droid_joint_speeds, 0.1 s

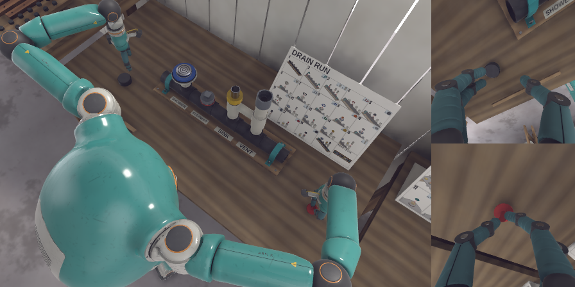R joints 119 81 -104 96 101 -67 -10, 543 -332 53, 1 0 -100, 68 73 1, 25, tips 0 -13 147, 12 10 147, -12 47 147. L joints 123 141 -96 123 -78 88 -101, 283 521 163, 0 0 -100, -32 -95 0, 58, tips 0 38 145, 12 -37 146, -12 -37 147. Torso joints 355. Base. Camera 89 -367 1101, 26 37 -89, 83 -56 1

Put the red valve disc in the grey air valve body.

[0.50, -0.02, 0.05, 0.07, 0.22, -0.43, 0.30, 0.93, 0.000, 0.011, -0.007, 0.000, 0.000, 0.000, 0.000, 0.000, 0.000, 0.01, 0.00, 0.03, 0.00, 0.01, 0.02, 0.01, 0.54, 0.000, 0.000, 0.000, 0.000, 0.000, 0.000, 0.000, 0.000, 0.000, -0.006, 0.000, 0.000, 0.00]
